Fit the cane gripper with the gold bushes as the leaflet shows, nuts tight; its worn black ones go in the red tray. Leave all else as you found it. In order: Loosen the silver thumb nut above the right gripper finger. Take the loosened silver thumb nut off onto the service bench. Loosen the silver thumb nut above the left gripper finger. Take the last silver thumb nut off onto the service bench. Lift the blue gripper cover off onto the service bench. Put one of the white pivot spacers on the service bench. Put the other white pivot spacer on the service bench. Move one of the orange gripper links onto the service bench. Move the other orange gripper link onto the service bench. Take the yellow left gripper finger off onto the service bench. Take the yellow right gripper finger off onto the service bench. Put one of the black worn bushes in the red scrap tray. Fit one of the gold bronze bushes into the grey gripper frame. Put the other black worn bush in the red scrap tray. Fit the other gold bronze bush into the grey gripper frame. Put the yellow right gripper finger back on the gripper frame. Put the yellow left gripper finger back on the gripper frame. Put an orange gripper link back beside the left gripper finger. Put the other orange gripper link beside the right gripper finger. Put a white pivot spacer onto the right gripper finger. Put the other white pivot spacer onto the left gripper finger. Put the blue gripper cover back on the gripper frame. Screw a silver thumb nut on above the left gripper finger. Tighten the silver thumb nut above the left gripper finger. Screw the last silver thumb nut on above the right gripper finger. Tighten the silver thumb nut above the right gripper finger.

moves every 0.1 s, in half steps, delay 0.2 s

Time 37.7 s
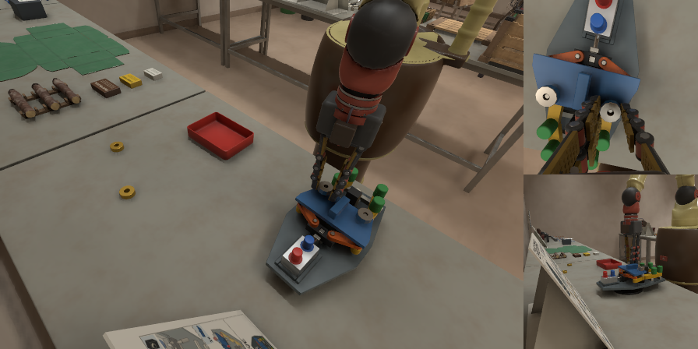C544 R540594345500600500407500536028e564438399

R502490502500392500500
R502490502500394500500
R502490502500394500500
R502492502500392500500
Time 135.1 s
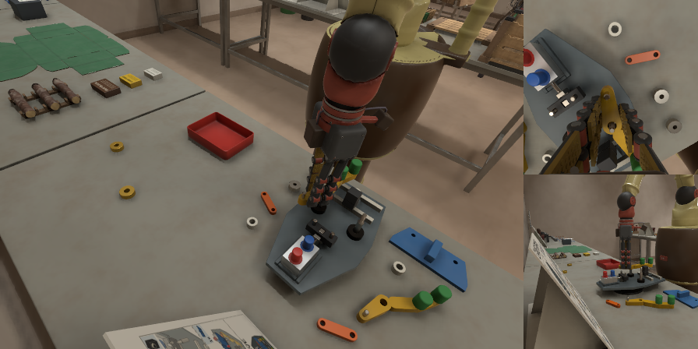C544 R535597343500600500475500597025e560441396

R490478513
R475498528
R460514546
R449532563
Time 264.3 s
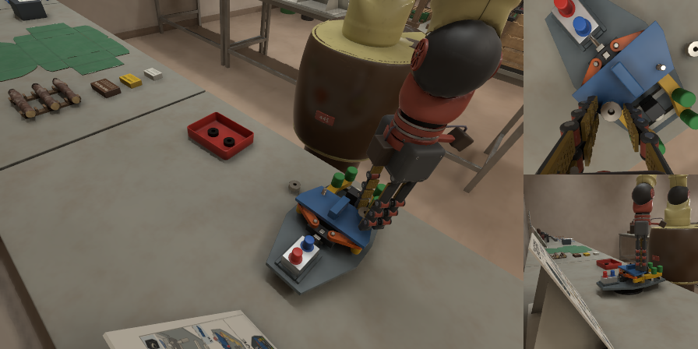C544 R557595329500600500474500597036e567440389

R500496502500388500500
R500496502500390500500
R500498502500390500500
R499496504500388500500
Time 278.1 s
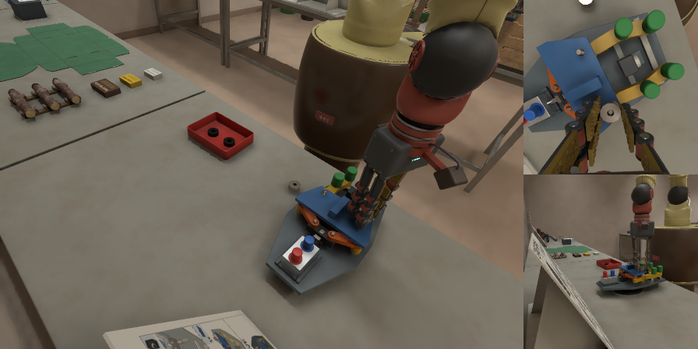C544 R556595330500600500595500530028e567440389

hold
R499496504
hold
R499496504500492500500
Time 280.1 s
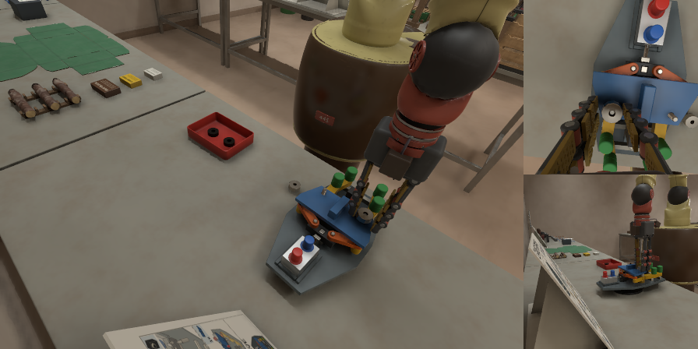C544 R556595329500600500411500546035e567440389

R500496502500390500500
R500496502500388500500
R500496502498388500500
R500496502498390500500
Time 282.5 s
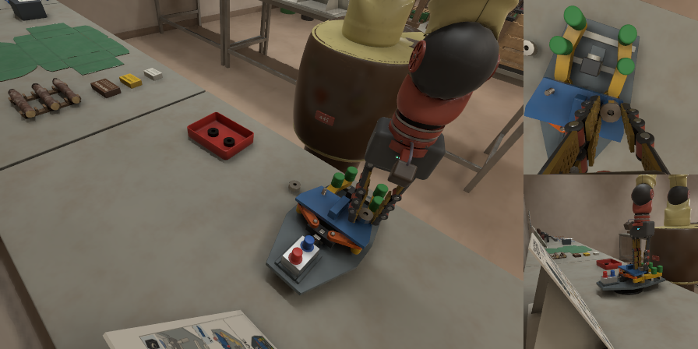C544 R556595329500600500592500461029e567440389

hold
R500498502498544500500
R500498502498590500500
R500498502500606500500
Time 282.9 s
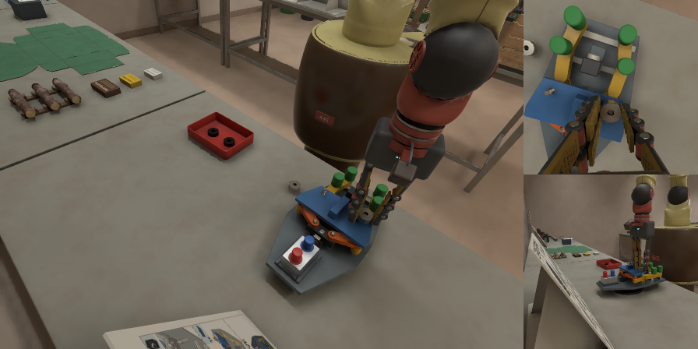C544 R556595329500600500592500461028e567440389

R500498502500606498500
R500498502500606500500
R500498502500606500500
R500498502500606500500
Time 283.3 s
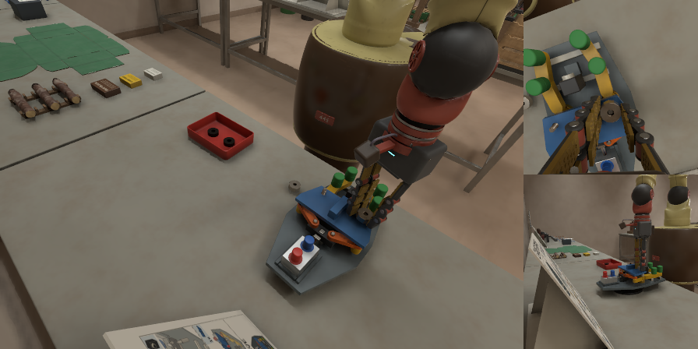C544 R556595329500600500543500410028e567440389

R500498502500608500500
R500498502500608500500
R500498502500606500500
R500498502500606500500
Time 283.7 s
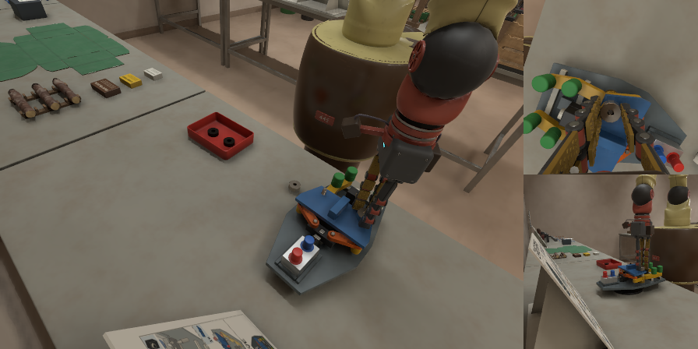C544 R556595329500600500465500406028e567440389

R500498502500606500500
R500498502500606500500
R500498500500608500500
R500498500500608500500
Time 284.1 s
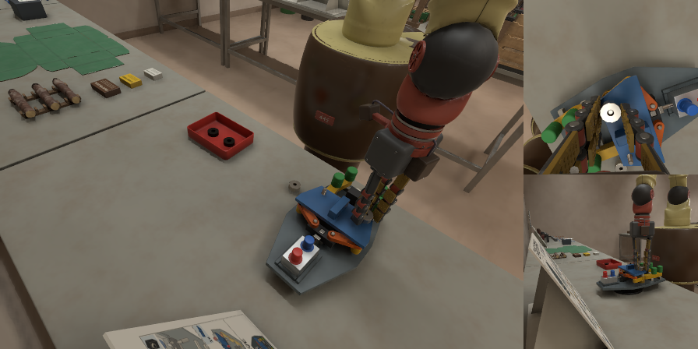C544 R556595330500600500409500460028e567440389

R500498500498606500500
R500498500498606500500
R500498500498608500500
R500498500498608500500
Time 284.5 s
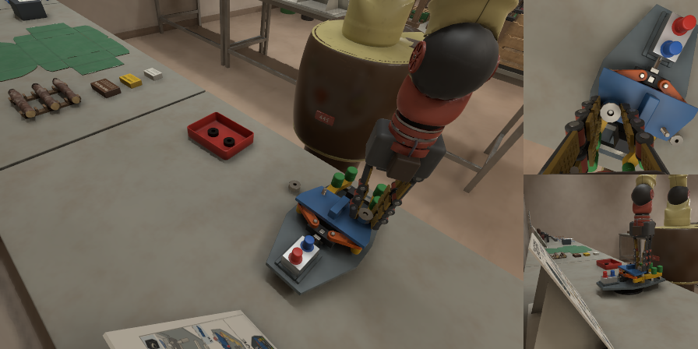C544 R556595330500600501407500538028e567440389

R500498500500608500500
R500498500500608500500
R500498500500608500500
R500498500500608500500
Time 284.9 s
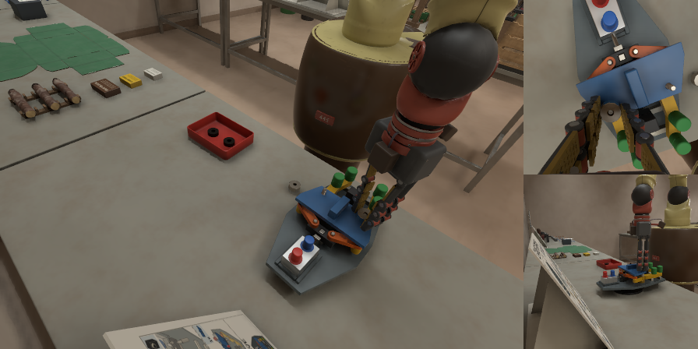C544 R556595330500600501463500593028e567441388

R498498500498608500500
R496498501498610500500
R498498502500604500500
R500498500500564502500
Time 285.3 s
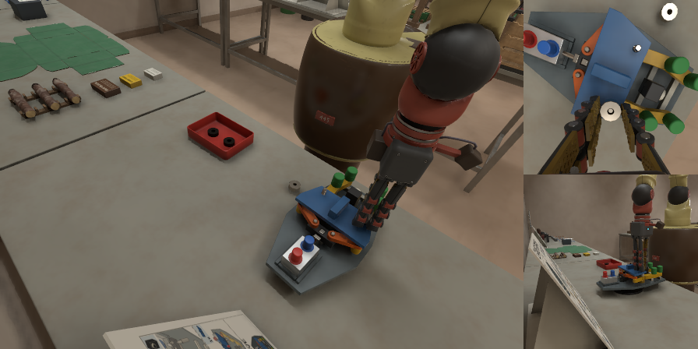C544 R557595329500600500540500592029e567440389

R500498502498524502500
hold
hold
R498496502500502500515
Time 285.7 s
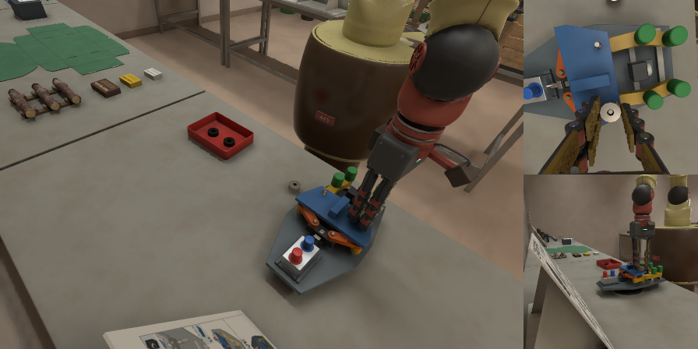C544 R556595329500600500578500563028e567440388

R498496502500502500510
hold
hold
R499496504500500500500
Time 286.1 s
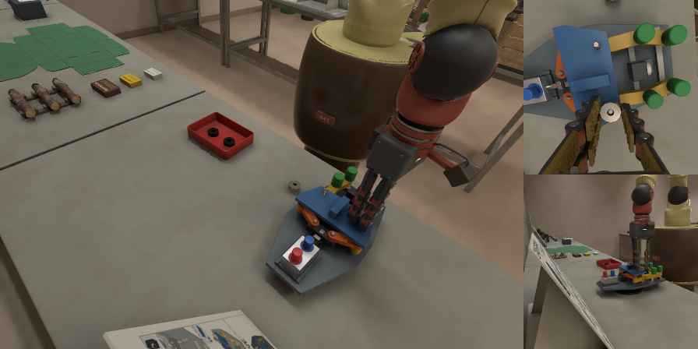C544 R556595329500600500578500562029e567440389

hold
hold
hold
hold
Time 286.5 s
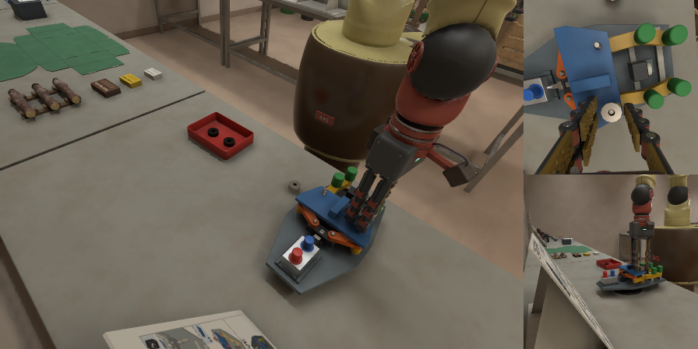C544 R556595329500600500579500562038e567440389

R500480502
R497464506500498500503
R489460516500488500500
R481468531500478500500
R473478542500472500500
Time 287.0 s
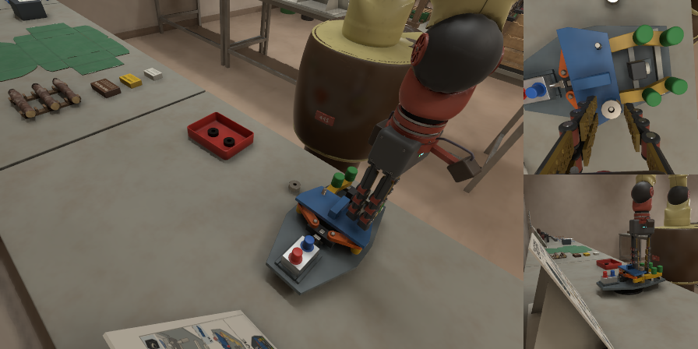C544 R556592329500600500578500562038e567438391

R468484547500468500500
R468488549500464500500
R468492549500464500500
R469496552500466500500
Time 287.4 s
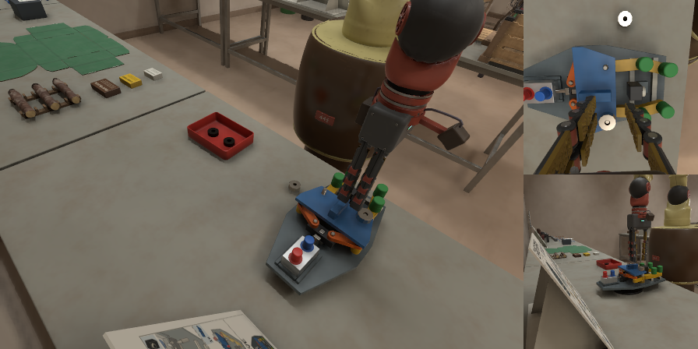C544 R551587337500600500564500577041e565433397

R469498552500466502500
R468502549502464502500
R468508549502464500500
R468516549500466500500
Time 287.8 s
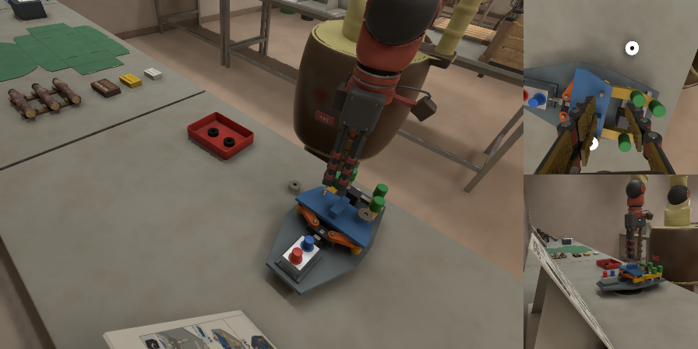C544 R544587348500600499542501591041e561430403

R467522551500466500500
R468532549500466502500
R470546550500466502500
R475564542502470502500
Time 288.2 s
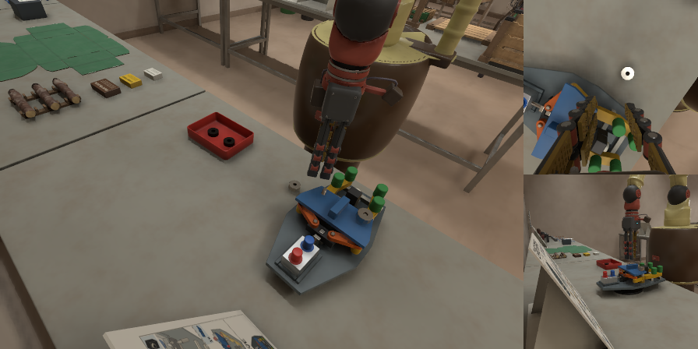C544 R537591358501600500516500599041e557431406

R480576533502476502500
R489568520500486500500
R494550511
R497524506
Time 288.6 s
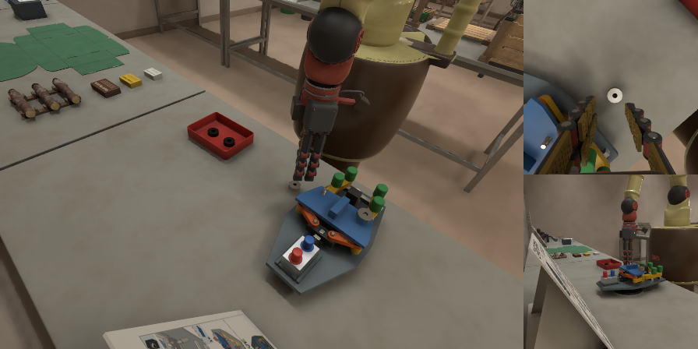C544 R531604366500600500494500600041e549439402

R501506506500500502500
hold
hold
hold
